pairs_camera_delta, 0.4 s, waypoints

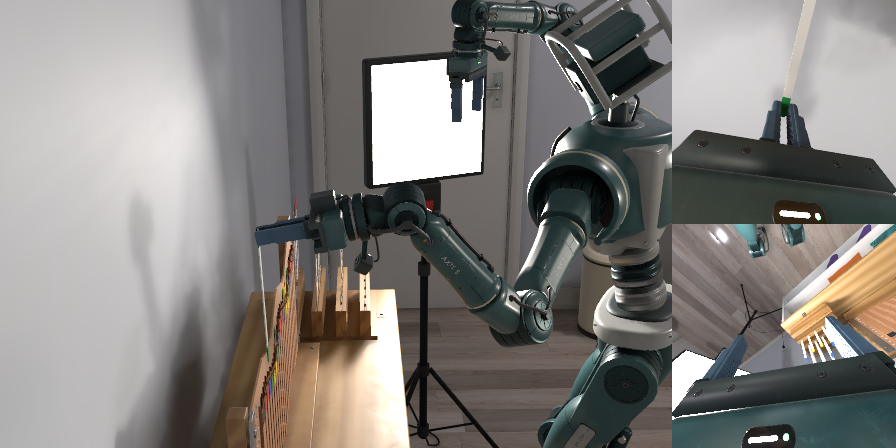R 288 -249 1862, 3 94 35, -49 31 -81, 110. L -105 16 1242, -98 18 9, -2 35 -94, 10. Base. Camera 849, -3 -94 -35

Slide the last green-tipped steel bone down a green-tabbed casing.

R: position x=+0 y=+0 z=+0 | L: position x=+0 y=+17 z=+6 rotation rx=+0.0 ry=-0.2 rz=+0.4 grip=-1 | base forward=+0 left=+0 turn_left=+0.0
